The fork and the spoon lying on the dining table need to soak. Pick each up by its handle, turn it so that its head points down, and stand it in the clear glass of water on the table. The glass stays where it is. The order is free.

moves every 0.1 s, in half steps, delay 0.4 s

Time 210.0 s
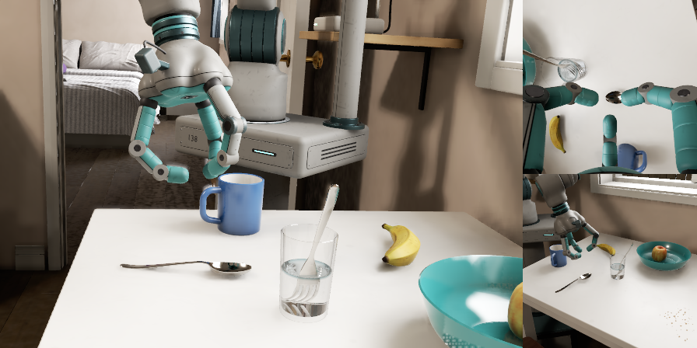C513 R483546437523594476438533571037t500472660i524514661m476514661e492419537

R471528516518534505500
R471530518515534506500
R471530518515534506500
R473532518513534506500
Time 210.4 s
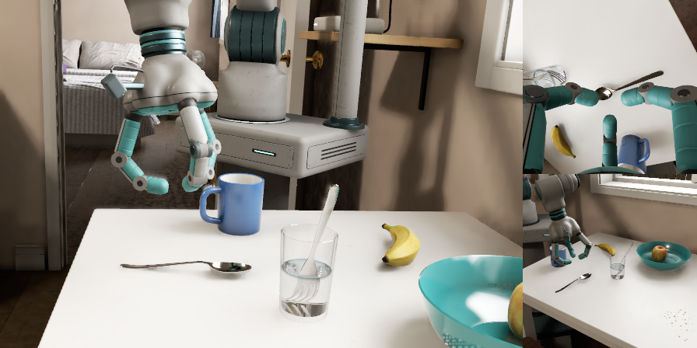C513 R476551441517597485454522586037t500472660i524514661m476514661e491420534

R475530517511536506500
R478530515511534506500
R482526511508528503500
R489518508504520503500
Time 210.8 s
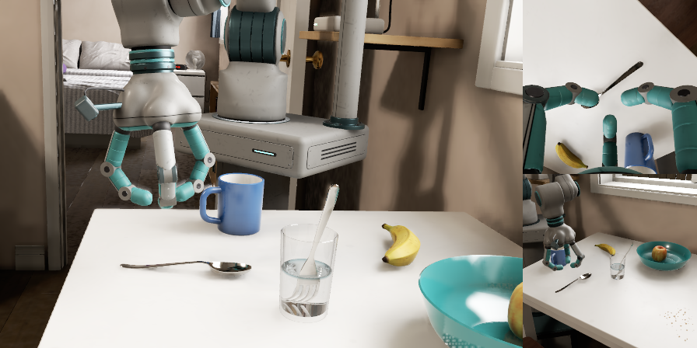C513 R469559445510599494480508598037t500472660i524514661m476514661e490423529

R495508503502510502500
R500502502
R500500500
R500500500500500500500
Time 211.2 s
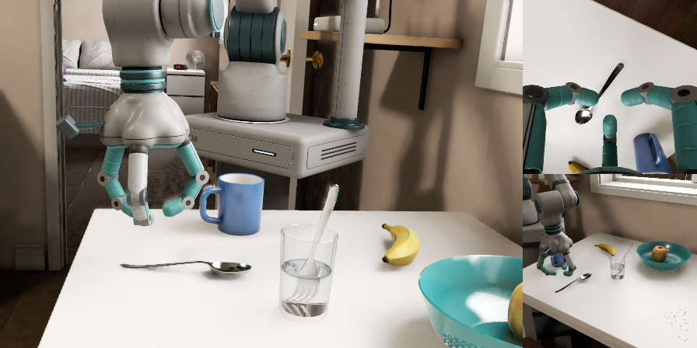C513 R465564448507600499502501600037t500472660i524514661m476514661e489425526

R500502500
R500520500
R500542500
R500556500
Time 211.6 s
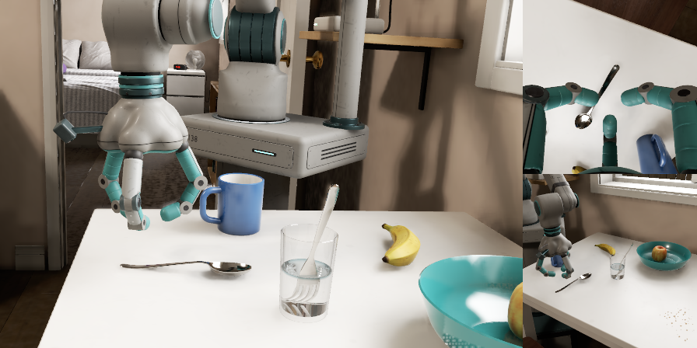C513 R464566449506600499506500600037t500472660i524514661m476514661e489426525

R500554500
R500546500
R500534502
R500522500
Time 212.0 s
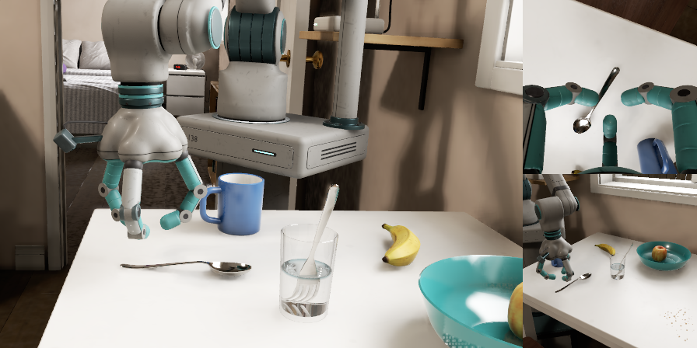C513 R464572449506600500506500600037t500472660i524514661m476514661e488429521

R500516500
hold
hold
R500502500
